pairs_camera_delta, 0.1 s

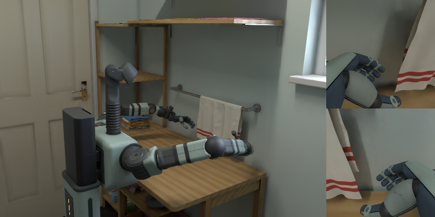R 397 213 1642, -33 29 90, 93 -7 37, 50, tips 12 8 104, 18 71 105, 3 71 105, -11 71 102. L 166 110 1968, 58 68 -46, -74 20 -64, 50, tips 13 -8 104, 18 -71 105, 3 -70 105, -11 -71 102. Base. Camera 726, 1 -97 -25

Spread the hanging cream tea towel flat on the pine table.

R: position x=+4 y=+1 z=+9 rotation rx=+0.0 ry=+0.0 rz=-0.1 grip=+1 thumb thumb_x=+0 thumb_y=+0 thumb_z=+0 index index_x=+0 index_y=+0 index_z=+0 middle middle_x=+0 middle_y=+0 middle_z=+0 ring ring_x=+0 ring_y=+0 ring_z=+0 | L: position x=+8 y=+2 z=+0 rotation rx=-1.7 ry=-2.6 rz=-0.2 grip=+1 thumb thumb_x=+0 thumb_y=+0 thumb_z=+0 index index_x=+0 index_y=+0 index_z=+0 middle middle_x=+0 middle_y=+0 middle_z=+0 ring ring_x=+0 ring_y=+0 ring_z=+0 | base forward=+0 left=+0 turn_left=+0.0
